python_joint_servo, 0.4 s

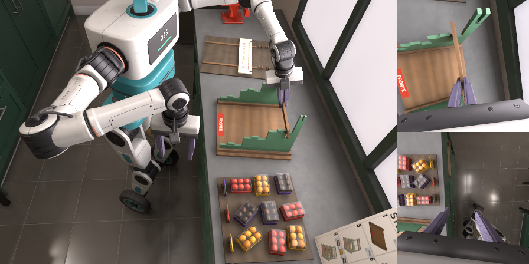R joints 134 72 -118 122 -71 95 -59, 351 -320 1070, 0 0 -100, -95 -31 0, 76. L joints 104 18 -111 73 -86 74 -16, 606 127 985, 24 8 -97, 91 33 25, 7. Torso joints 398. Base. Camera 586 -752 1816, -22 57 -79, 91 40 4
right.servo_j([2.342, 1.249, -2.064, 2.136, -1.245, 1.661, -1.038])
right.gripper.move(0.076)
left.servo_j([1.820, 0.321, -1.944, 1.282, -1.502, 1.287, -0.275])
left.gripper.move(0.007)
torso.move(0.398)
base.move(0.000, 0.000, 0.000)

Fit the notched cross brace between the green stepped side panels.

right.servo_j([2.343, 1.250, -2.064, 2.137, -1.245, 1.662, -1.038])
left.servo_j([1.749, 0.249, -1.878, 0.999, -1.335, 1.418, -0.502])
left.gripper.move(0.000)
